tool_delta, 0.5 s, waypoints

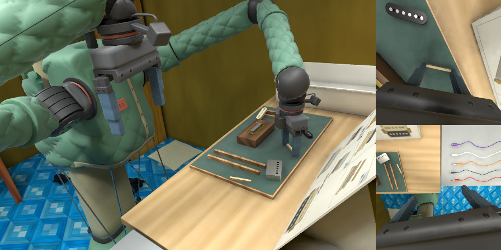R -109 186 447, 0 100 0, -47 0 -88, 110. L 255 489 746, 0 100 0, 14 0 -99, 59. Camera 515, -6 45 89, 99 13 0

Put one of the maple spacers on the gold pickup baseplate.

R500500500500500500500 L496494449500500506490
